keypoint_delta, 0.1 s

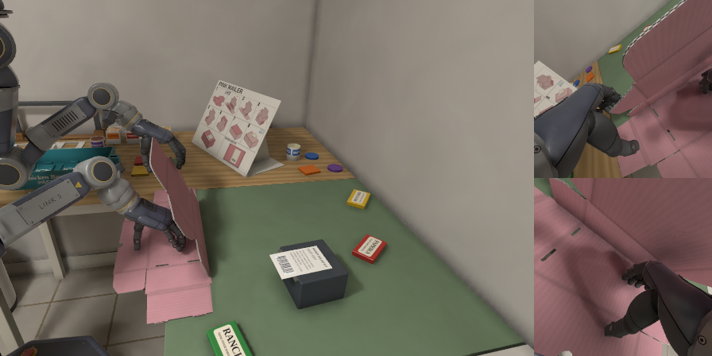R -247 535 665, -3 100 -1, 97 3 25, 85, tips 15 -3 125, 21 97 125, 4 96 126, -13 97 122, -27 95 107. L -272 410 852, 12 99 -5, -98 11 -18, 65, tips 15 -7 124, 21 -86 126, 4 -87 125, -12 -87 122, -28 -90 109. Base. Camera 554, 2 45 89, 100 -4 0

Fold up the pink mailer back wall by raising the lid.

R503508500488496496496504498t500500500i500500500m499507501r500501500l499503498 L526485539495497500486504499t500500500i500501500m500501500r500500500l500500500
